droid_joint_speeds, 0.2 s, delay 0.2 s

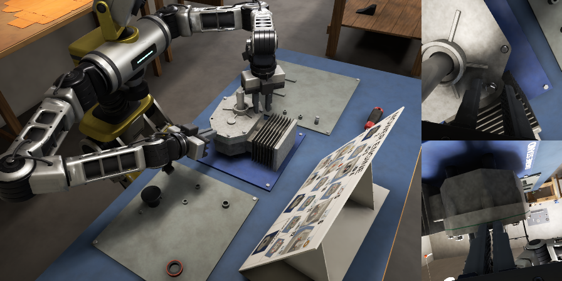R joints 94 71 -107 126 -36 25 112, 378 -89 934, 18 91 -37, -98 20 0, 5. L joints 95 21 -81 86 -86 101 -163, 467 61 945, 0 0 -100, 76 65 0, 24. Torso joints 315. Base. Camera 770 -687 1577, -40 61 -68, 87 49 -7

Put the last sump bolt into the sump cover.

[0.00, 0.00, 0.00, 0.00, 0.00, 0.00, 0.00, 0.93, 0.10, -0.01, 0.04, -0.08, 0.07, 0.10, 0.14, 0.78, 0.000, 0.000, 0.000, 0.00]
